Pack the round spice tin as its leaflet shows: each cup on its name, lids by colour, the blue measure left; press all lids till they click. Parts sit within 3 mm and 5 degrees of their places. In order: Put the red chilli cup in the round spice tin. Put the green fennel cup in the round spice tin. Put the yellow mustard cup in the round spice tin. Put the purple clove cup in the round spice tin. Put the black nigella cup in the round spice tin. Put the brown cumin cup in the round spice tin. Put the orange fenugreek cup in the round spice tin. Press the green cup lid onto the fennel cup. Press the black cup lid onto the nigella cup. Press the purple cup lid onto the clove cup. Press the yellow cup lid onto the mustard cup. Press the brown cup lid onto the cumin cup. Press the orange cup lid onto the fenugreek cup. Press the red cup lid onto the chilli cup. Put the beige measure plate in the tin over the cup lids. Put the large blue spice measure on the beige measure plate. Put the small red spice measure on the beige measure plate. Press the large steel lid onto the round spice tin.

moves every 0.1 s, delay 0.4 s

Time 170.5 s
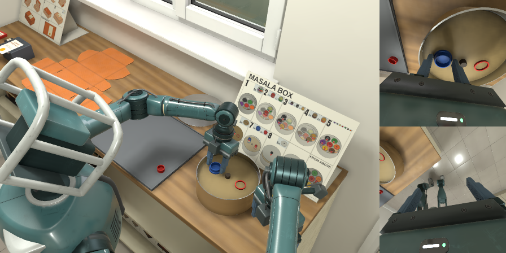C543 R547693362499600500544500410110e527659293 L523744456487598486574500432047e458697483

L490473503501500499500e492486509
L481479505502500498500
L469491508503500498500
L459502510503500498500
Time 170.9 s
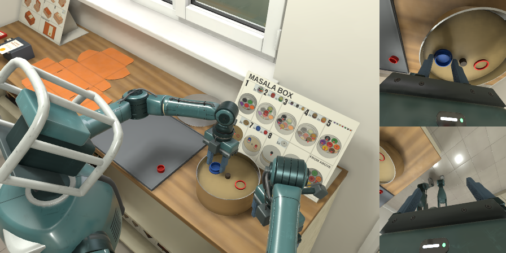C543 R547693362499600500544500410110e527659293 L523741456487598486574500432045e458696483

L455511511503500497500
L454517512503500497500
L454521511503500497500
L455522511503500497500
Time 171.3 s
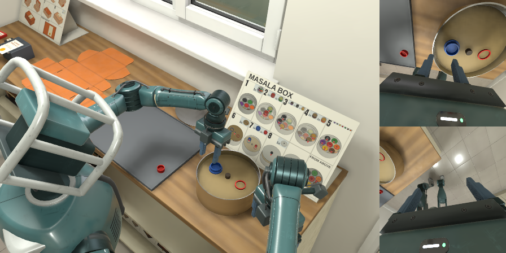C543 R547693362499600500544500410110e527659293 L517733458490599488574500432045e451693489

L458521510503500498500
L461521510503500498500
L469518508503500498500
L478513505
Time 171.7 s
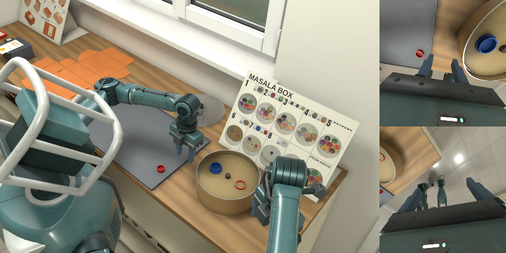C543 R547693362499600500544500410110e527659293 L495739463495600494574500432045e431696498

L489507502501500500500
hold
L500500500500500500500
hold
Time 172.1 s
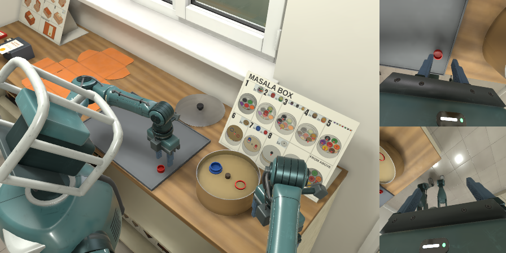C543 R547693362499600500544500410110e527659293 L478748468500600499574500432045e412696501

L500502500500500500493
L500510499
L500518498
L501518499
L500514500
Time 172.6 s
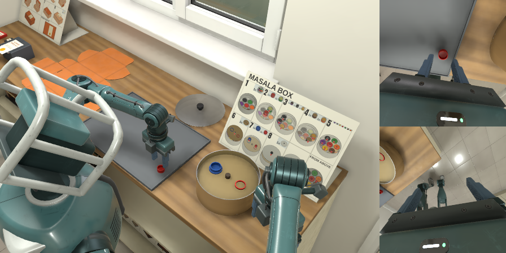C543 R547693362499600500544500410110e527659293 L475750468500600500574500432045e409696501

L500508500
L500505500
Le500497501
hold
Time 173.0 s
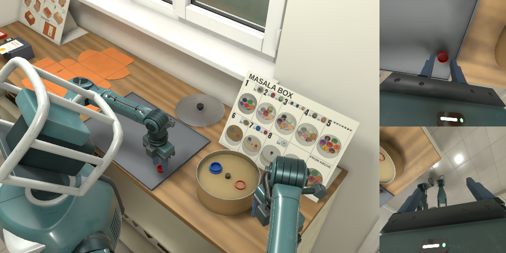C543 R547693362499600500544500410110e527659293 L475756468500600500574500432038e409698501

hold
hold
L500500500500500500487
hold
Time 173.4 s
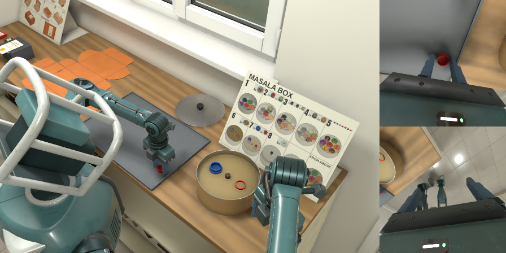C543 R547693362499600500544500410110e527659293 L475759468500600500574500432038e409698501

hold
hold
L500498500
L501487500
L503474499500500500496
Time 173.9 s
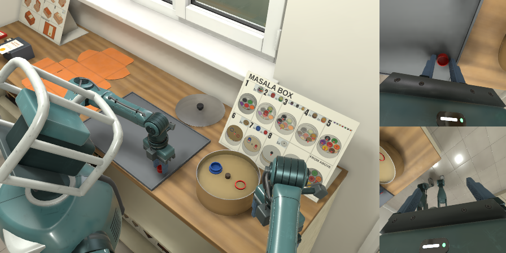C543 R547693362499600500544500410110e527659293 L475759468500600500574500432029e409698501

L511466496
L520463492
L530467487
L537473484
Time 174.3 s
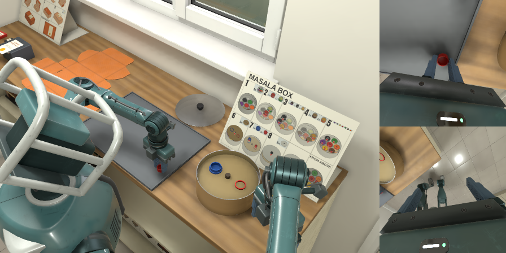C543 R547693363499600500544500410110e527659293 L476756468500600500574500432028e409697501

L541480482
L544486481
L545490481e547494483
L545492481
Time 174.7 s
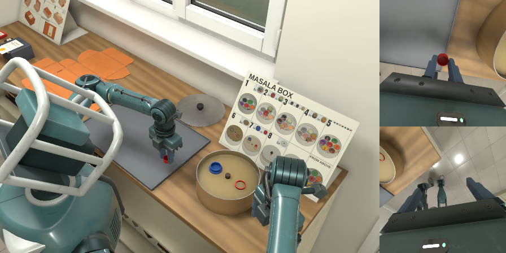C543 R547693362499600500544500410110e527659293 L484741464500600500574500432027e420695501

L545494481
L546496481
L546498481
L546500480
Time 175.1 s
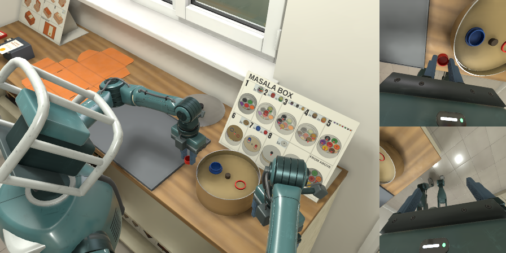C543 R547693362499600500544500410110e527659293 L503734456499600500574501432027e441694495

L544504481
L540507483
L531509488
L522509492
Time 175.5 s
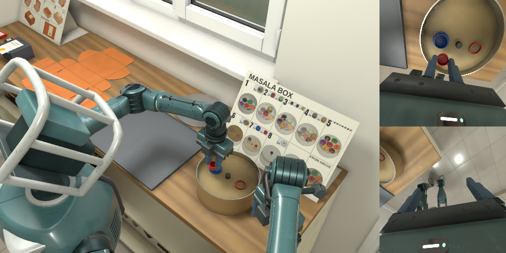C543 R547693362499600500544500410110e527659293 L523732448499600500574500432027e460692483

L511506497
hold
hold
L500500500
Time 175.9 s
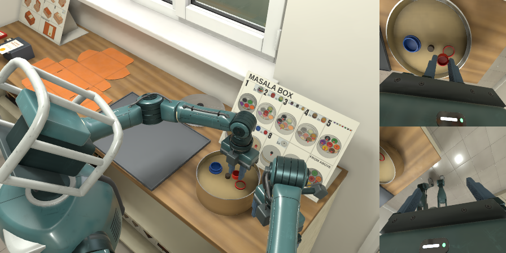C543 R547693362499600500544500410110e527659293 L540734440499600500574501432027e472691469

L500501500
L500507500
L500513501
L500515501
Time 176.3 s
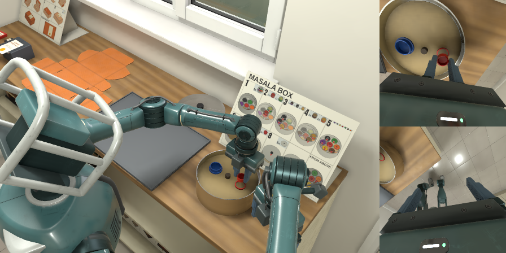C543 R547693362499600500544500410110e527659293 L543736439500600500574500432027e474691467

L500514500
L500510500
L500506500
L500504500
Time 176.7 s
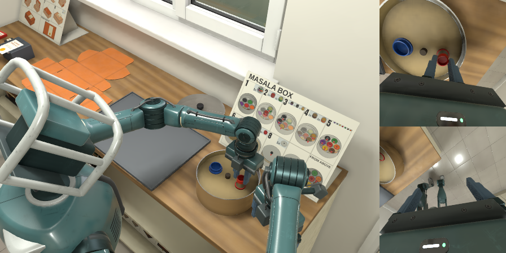C543 R547693362499600500544500410110e527659293 L543738439500600500574500432027e474693466

L500504500
hold
hold
L500501500500500500513
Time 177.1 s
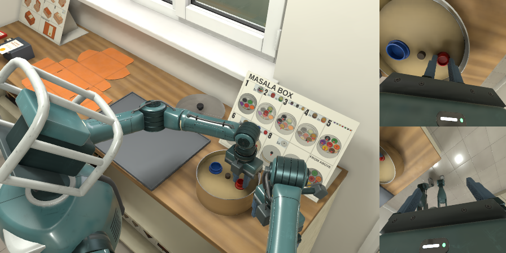C543 R547693362499600500544500410110e527659293 L543743440500600500574500432027e474695466

hold
hold
hold
L500492500
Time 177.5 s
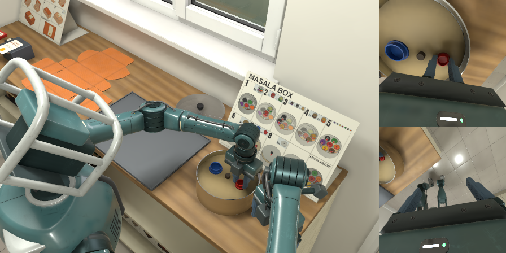C543 R547693362499600500544500410110e527659293 L543744440500600500574500432027e473695466

L500478502e500486503
L498468510501500499500
L495466521502500498500
L492472534503500497500
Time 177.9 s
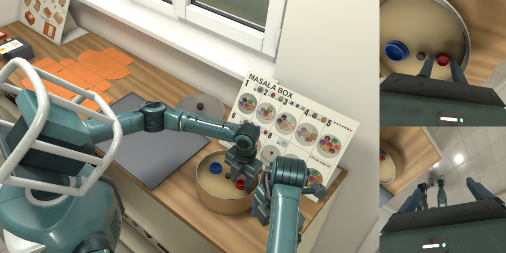C543 R547693362499600500544500410110e527659293 L543744440500600500574500432040e473695466

L489481545503500497500
L487491551503500498500
L486499553503500498500e475498526
L486504554503500497500e474499525
